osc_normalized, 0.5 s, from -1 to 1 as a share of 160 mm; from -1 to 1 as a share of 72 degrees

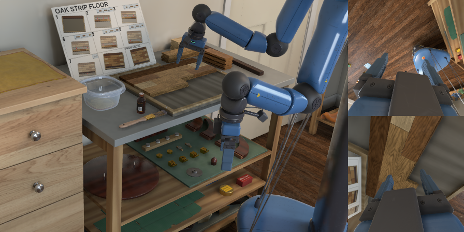R 520 -270 887, 16 -8 -98, -97 18 -18, 74. L 381 457 888, 0 0 -100, 0 -100 0, 94. Base. Camera 500 1690 1626, 3 -89 -45, -100 -7 7

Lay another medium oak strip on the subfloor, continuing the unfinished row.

[-0.346, -0.640, 0.041, 0.002, 0.062, 0.341, -0.58, 0.000, 0.000, 0.000, 0.000, 0.000, 0.000, -1.00, 0.000, 0.000, 0.000]
